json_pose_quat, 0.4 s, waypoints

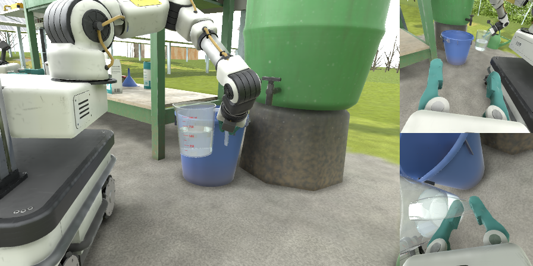R 170 -523 266, 72 -3 -69, -27 -93 -24, 10. L 417 110 380, -11 -99 -7, -98 12 -14, 72. Camera -507 -368 453, 95 -11 -29, -10 -99 4
{"right": {"position": [0.170, -0.523, 0.266], "rotation": [0.058, -0.902, 0.176, -0.390], "gripper": 0.010}, "left": {"position": [0.417, 0.110, 0.380], "rotation": [0.476, 0.449, -0.578, 0.488], "gripper": 0.072}}

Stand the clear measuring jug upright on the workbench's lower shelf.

{"right": {"position": [0.264, -0.411, 0.305], "rotation": [0.124, -0.914, 0.051, -0.382], "gripper": 0.000}}
